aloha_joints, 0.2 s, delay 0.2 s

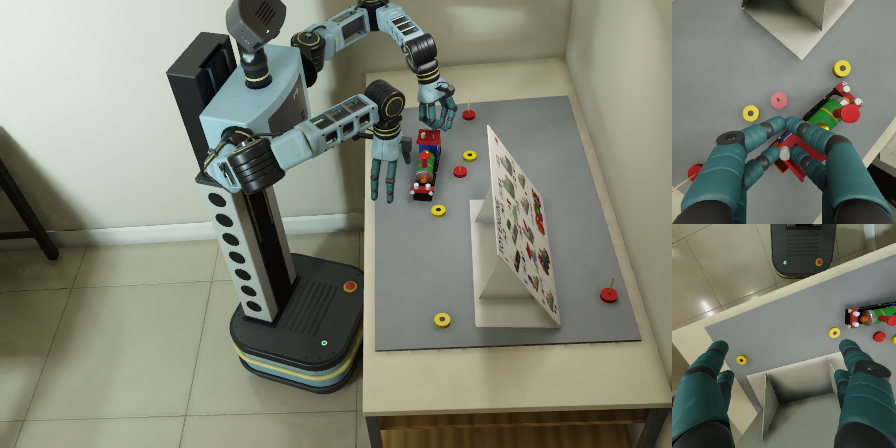R joints 136 35 -114 100 -54 89 147, 433 -130 1075, 0 0 -100, 0 100 0, 112, tips 19 -66 131, 19 66 131, -19 66 131, -19 -66 131. L joints 77 73 -71 126 -96 79 -71, 449 232 941, 29 -18 -94, -55 -84 -1, 0, tips 19 8 130, 19 -6 130, -19 -12 131, -19 14 131. Torso joints 633. Base. Camera 890 -1253 2213, -34 60 -72, 92 36 -13
[1.351, 1.277, -1.237, 2.192, -1.672, 1.381, -1.242, 0.00, 0.019, 0.008, 0.130, 0.019, -0.006, 0.130, -0.019, -0.012, 0.131, -0.019, 0.014, 0.131, 2.373, 0.612, -1.997, 1.749, -0.934, 1.555, 2.560, 1.00, 0.019, -0.066, 0.131, 0.019, 0.066, 0.131, -0.019, 0.066, 0.131, -0.019, -0.066, 0.131, 0.633, 0.000, 0.000, 0.000]

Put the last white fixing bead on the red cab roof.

[1.330, 1.268, -1.255, 2.226, -1.686, 1.351, -1.247, 0.00, 0.019, 0.006, 0.130, 0.019, -0.003, 0.129, -0.019, -0.007, 0.129, -0.019, 0.008, 0.129, 2.373, 0.612, -1.996, 1.749, -0.934, 1.555, 2.560, 1.00, 0.019, -0.066, 0.131, 0.019, 0.066, 0.131, -0.019, 0.066, 0.131, -0.019, -0.066, 0.131, 0.632, 0.000, 0.000, 0.000]
